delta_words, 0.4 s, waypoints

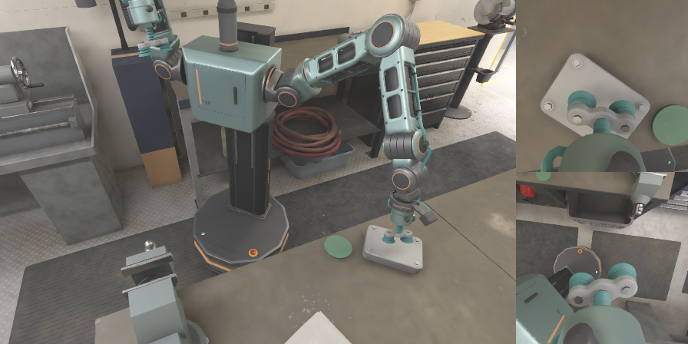R -230 224 682, 14 98 -17, -72 -2 -69, 40. L 374 657 492, 5 96 -27, -100 6 3, 40. Camera 1598, 0 65 76, 100 0 0

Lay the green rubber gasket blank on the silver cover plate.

R left 2 down 1 away 1 tipaway 0 L left 150 up 20 away 79 tipnear 10 cw 9 tipright 10
